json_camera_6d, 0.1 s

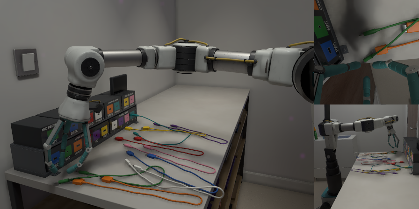R -260 172 696, -28 94 20, 41 30 -86, 29, tips 0 -21 200, 18 10 199, -18 11 199. Base. Camera 393, -1 -97 -25
{"arm": {"position": [-0.260, 0.172, 0.696], "rotation": [0.868, 0.158, 0.470, 0.411, 0.300, -0.861], "gripper": 0.029, "thumb": [0.000, -0.021, 0.200], "index": [0.018, 0.010, 0.199], "middle": [-0.018, 0.011, 0.199]}, "base": [0.000, 0.000, 0.000]}

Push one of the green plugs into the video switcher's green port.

{"arm": {"position": [-0.259, 0.187, 0.699], "rotation": [0.923, 0.006, 0.386, 0.371, 0.256, -0.892], "gripper": 0.030, "thumb": [0.000, -0.022, 0.200], "index": [0.018, 0.011, 0.199], "middle": [-0.018, 0.011, 0.199]}, "base": [0.000, 0.000, 0.000]}
